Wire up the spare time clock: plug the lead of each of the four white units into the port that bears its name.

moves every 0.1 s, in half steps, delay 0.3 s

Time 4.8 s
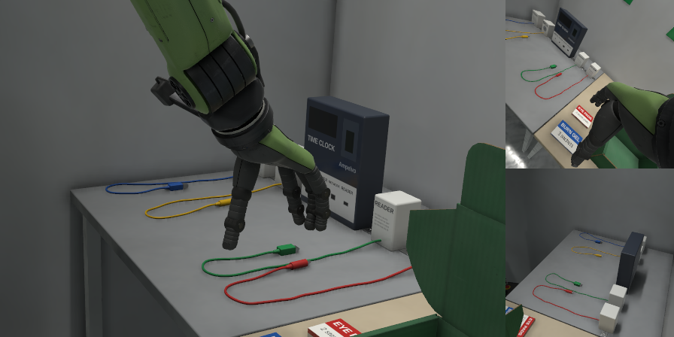C517 R513575441500600500574500568096t515488623i521606624m504606625r487607622e468470388

hold
Rm500498500
Ri498500500m500481499r500489501
Ri496500500m500456485r500458494
Ri495500500m502446462r502437467
Rm502461457r503451448
Ri498500500m502484471r502480459
Rr501497481
Rm500499494r500499494
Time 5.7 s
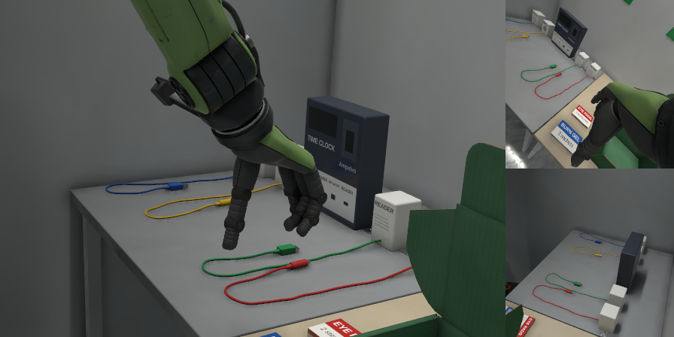C517 R513575441500600500574500568079t515488623i517606624m504559607r488560612e468470388

Rm500500495r500501495
Rr500501496 B500500504
B501500514
B503500529
R500500504 B504500544
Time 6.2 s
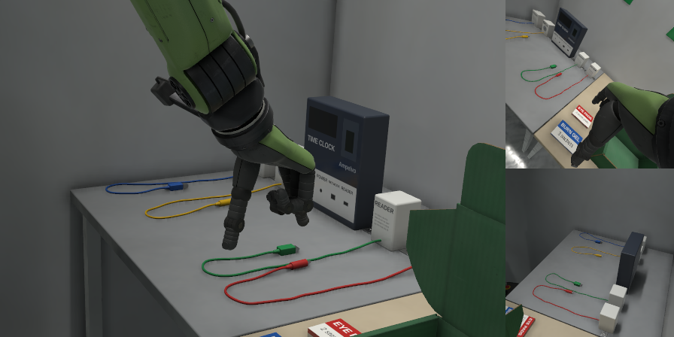C517 R513575441500600500574500568072t515488623i515606624m506543576r490539568e468470388

B505500555
R500498504 B505500564
R500498502 B506500570
B506500572
B506500572
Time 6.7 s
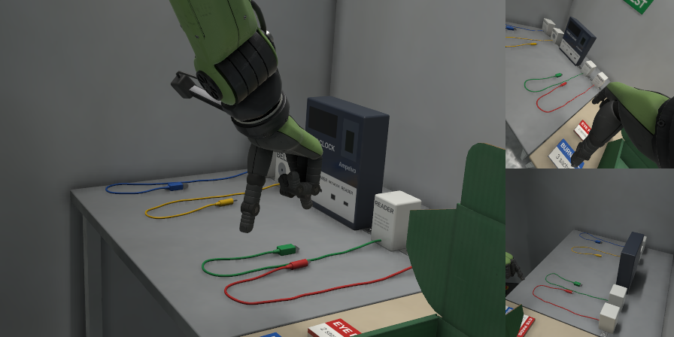C517 R517575459500600500565500576072t515488623i515606624m506543574r490540566e479470400

B506500570
B506500565
B505500556
B504500545
B503500532
